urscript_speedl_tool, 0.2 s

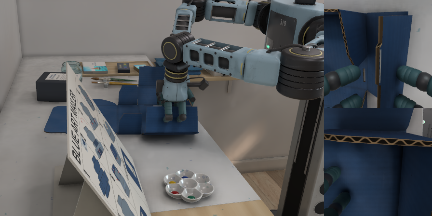R 68 471 1151, -1 100 -1, 99 1 11, 80, tips 19 -52 130, 19 44 131, -19 41 131, -19 -44 130. L 46 416 939, -3 98 21, 12 21 -97, 34, tips 19 25 110, 19 -25 109, -19 -25 110, -19 25 110. Base. Camera 486, 2 38 92, 100 -5 0

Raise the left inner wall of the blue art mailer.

speedl(in_tool([0.000, 0.000, 0.000, 0.00, 0.00, 0.00]), a=5) # right
rq_move(112) # right
set_thumb([0.001, 0.009, -0.001]) # right
set_index([0.000, -0.018, -0.001]) # right
set_middle([0.000, -0.010, -0.001]) # right
set_ring([0.000, 0.019, 0.000]) # right
speedl(in_tool([0.002, -0.139, -0.022, -0.26, 0.02, -0.01]), a=5) # left
rq_move(178) # left
set_thumb([0.000, 0.000, 0.000]) # left
set_index([0.000, 0.000, 0.000]) # left
set_middle([0.000, 0.000, 0.000]) # left
set_ring([0.000, 0.000, 0.000]) # left
set_base([0.000, 0.000, 0.00])
